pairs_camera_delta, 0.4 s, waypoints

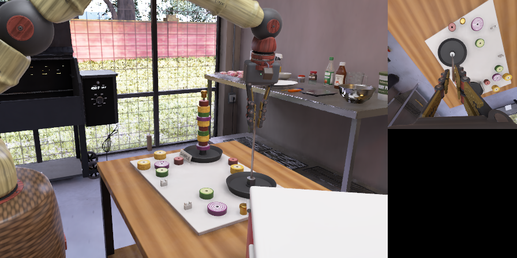R 185 -24 974, -2 91 41, -100 0 -6, 15. Camera 487, 1 -96 -29

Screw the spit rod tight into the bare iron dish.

position x=-5 y=+0 z=-1 rotation rx=+1.0 ry=-50.5 rz=-15.1
